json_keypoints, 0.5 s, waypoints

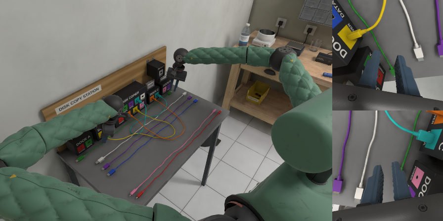R 928 -179 80, 1 21 -98, 63 76 17, 15. L 740 311 83, 17 27 -95, -96 28 -9, 24. Camera -11 442 875, 64 -40 -65, -50 -86 3
{"right": {"points": [927.5, -204.0, 197.1, 917.5, -192.4, 76.8, 939.1, -165.9, 82.5]}, "left": {"points": [719.4, 278.2, 197.1, 718.9, 316.8, 81.4, 760.8, 304.8, 85.4]}}

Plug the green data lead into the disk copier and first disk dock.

{"right": {"points": [963.9, -267.3, 166.3, 958.3, -225.7, 52.5, 989.6, -213.3, 60.8]}, "left": {"points": [718.3, 382.7, 167.3, 706.0, 416.2, 50.6, 749.7, 423.2, 56.5]}}
